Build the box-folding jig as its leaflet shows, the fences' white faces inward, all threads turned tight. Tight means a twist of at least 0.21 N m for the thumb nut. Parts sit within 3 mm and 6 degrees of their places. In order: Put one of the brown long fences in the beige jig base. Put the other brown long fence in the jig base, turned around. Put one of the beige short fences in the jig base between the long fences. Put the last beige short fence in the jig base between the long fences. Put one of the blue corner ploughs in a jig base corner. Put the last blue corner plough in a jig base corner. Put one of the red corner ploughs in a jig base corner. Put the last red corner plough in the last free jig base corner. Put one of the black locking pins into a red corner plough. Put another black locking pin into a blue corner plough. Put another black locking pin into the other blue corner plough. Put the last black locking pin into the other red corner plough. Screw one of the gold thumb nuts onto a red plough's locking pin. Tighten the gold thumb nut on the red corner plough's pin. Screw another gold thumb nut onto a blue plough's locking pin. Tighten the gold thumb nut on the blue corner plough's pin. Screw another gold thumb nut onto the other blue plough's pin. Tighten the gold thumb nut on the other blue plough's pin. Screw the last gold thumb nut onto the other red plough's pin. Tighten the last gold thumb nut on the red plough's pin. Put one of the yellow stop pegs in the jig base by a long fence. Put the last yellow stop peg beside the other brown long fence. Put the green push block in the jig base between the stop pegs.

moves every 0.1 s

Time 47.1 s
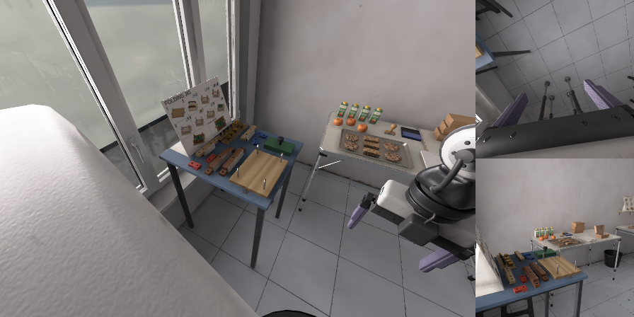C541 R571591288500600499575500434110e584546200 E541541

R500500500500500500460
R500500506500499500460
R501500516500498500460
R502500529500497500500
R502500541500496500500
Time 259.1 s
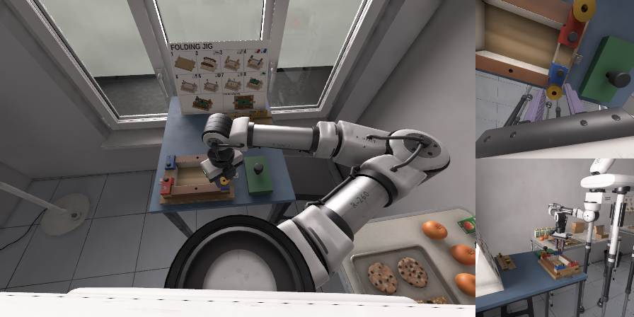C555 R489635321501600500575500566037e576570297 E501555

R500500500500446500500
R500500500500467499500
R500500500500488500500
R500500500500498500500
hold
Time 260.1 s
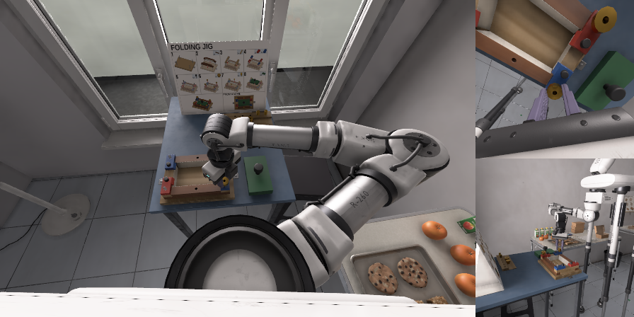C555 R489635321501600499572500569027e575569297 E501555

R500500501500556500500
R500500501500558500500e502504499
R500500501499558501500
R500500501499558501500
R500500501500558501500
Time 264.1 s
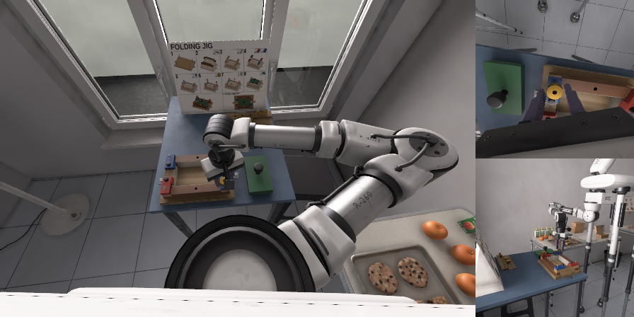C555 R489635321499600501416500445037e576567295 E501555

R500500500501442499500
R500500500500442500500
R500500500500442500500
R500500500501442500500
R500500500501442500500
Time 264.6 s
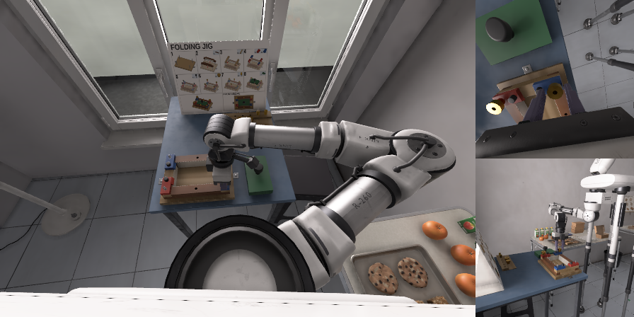C555 R489635321499600500511500401037e576568296 E501555

R500500500501442499500e499503502
R500500500501442499500
R500500500500442500500
R501500500500442500500
R501500500501442500500
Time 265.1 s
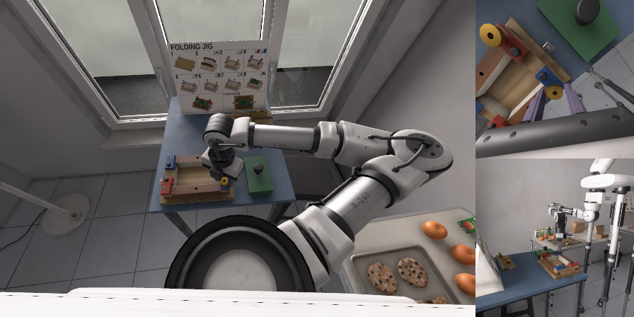C555 R489635321499600499593500464037e576569296 E501555

R500500500501442499500
R500500500500442499500e499504503
R500500500500442499500
R500500500501442500500
R500500500501441500500
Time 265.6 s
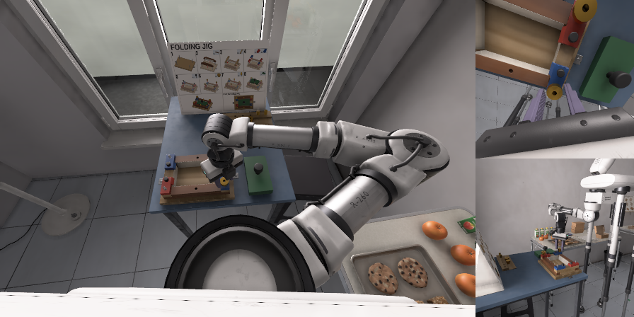C555 R489635321501600500574500567037e576570297 E501555

R500500500500446500500
R500500500500466500500
hold
hold
hold
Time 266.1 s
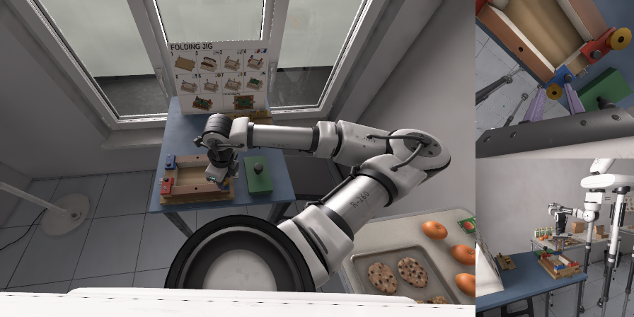C555 R489635321501600500541500591037e576569297 E501555

R500500500500507500477
R500500500500516500500
R500500500500533500500
R500500500499549500500e500501500
R500500500499556500500
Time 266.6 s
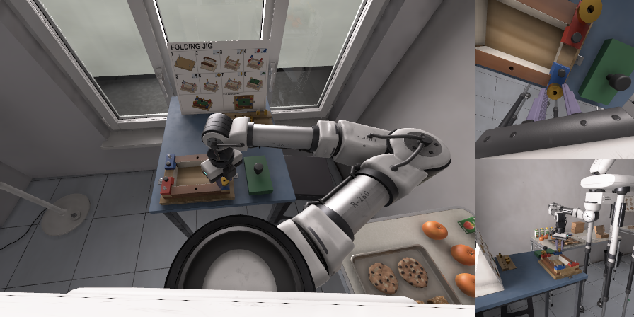C555 R489635321501600499585500553029e576569297 E501555

R500500501500557500500
R500500501500558500500e501501499
R500500501499558500500
R500500501499558501500
R500501501500558501500e502502497
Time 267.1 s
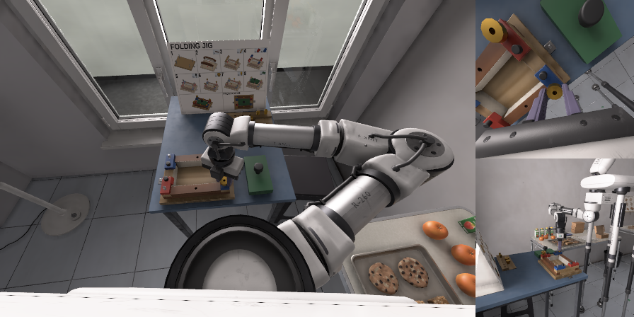C555 R489635321499600499586500450029e576568296 E501555

R500501501500557500500
R500501501500557500500
R500500501500558500500
R500500501500558500500
R500500501499557501500e501501498
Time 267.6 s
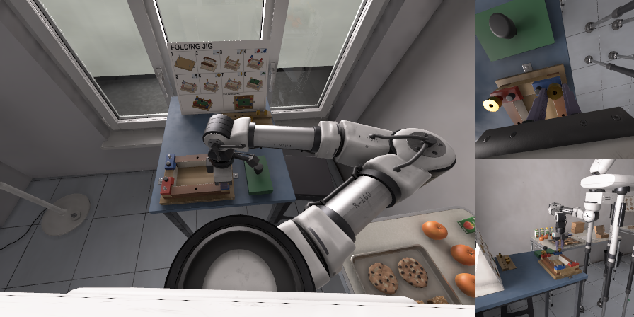C555 R489635321499600500496500400029e576568296 E501555

R500500501499557501500
R500500501499558500500e501501500
R500500501499558500500
R500500501500558500500
R500500501500558500500e501502501
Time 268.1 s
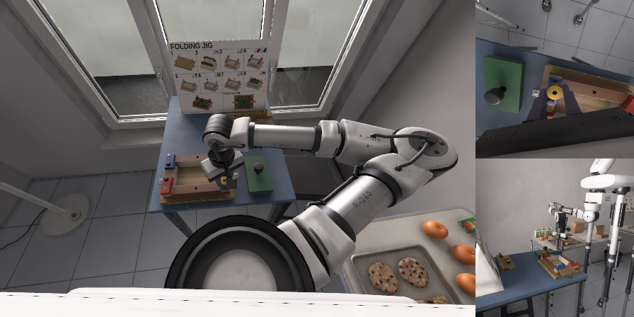C555 R489635321500600501410500457029e576567296 E501555

R500500501500557501500
R500500501499557501500
R500500501499558501500
R500500501500558500500
R500500501500557500500
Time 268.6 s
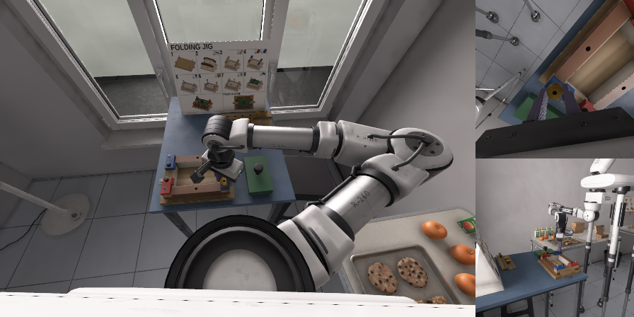C555 R489636321501600501420500560029e576568296 E501555

R500500501500557500500
R500500501500558500500
R500500501499554500500e500502501
R500500501499533501500
R500500501500512500500
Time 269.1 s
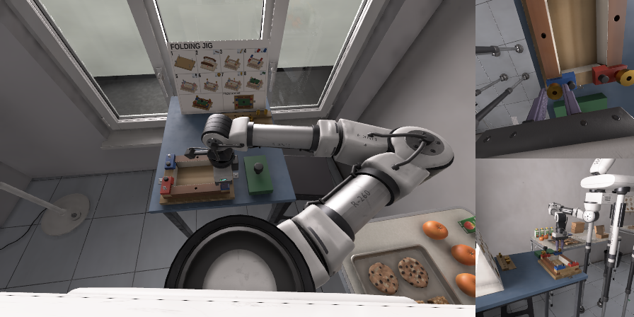C555 R489635321501600500491500600029e575568297 E501555

hold
hold
R500500501500495500510
R500500501500488500508
R500500501501470500500
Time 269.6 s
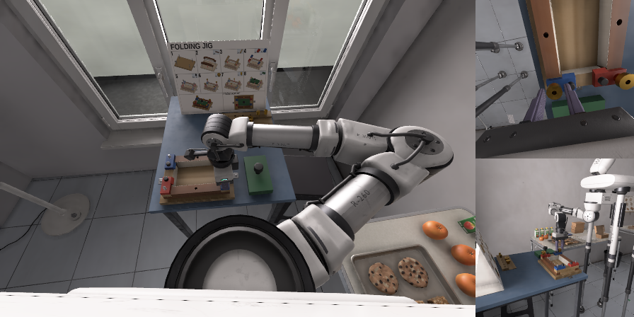C555 R489635321501600500479500598039e575568297 E501555

R500500500501451500500
R500500500501443500500
R500500500500442500500
R500500500500442499500
R500500500501442500500e500504499
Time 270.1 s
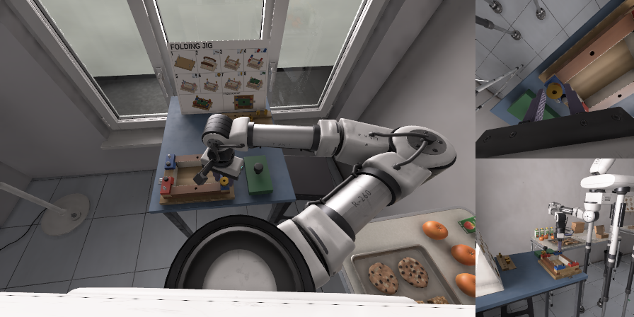C555 R489635321500600501404500529037e576567296 E501555

R499500500501442500500
R500500499501442500500
R500500500501442500500
R500500500501442500500
R500500500501442500500e500504499
